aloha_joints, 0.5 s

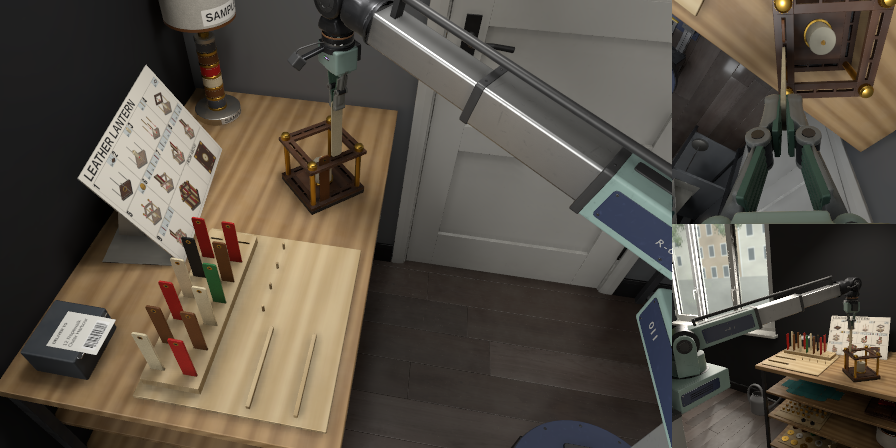R joints 32 102 202 202 0 -102 -75, 766 -450 302, 0 1 -100, 68 -74 -1, 3. Torso joints 626. Base. Camera 604 458 917, 12 -66 -74, -98 -19 1
[0.562, 1.772, 0.202, 0.202, 0.005, -1.778, -1.305, 0.03, 0.626, 0.000, 0.000, 0.000]

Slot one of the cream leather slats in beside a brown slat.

[0.561, 1.764, 0.201, 0.201, -0.003, -1.765, -1.312, 0.00, 0.626, 0.000, 0.000, 0.000]
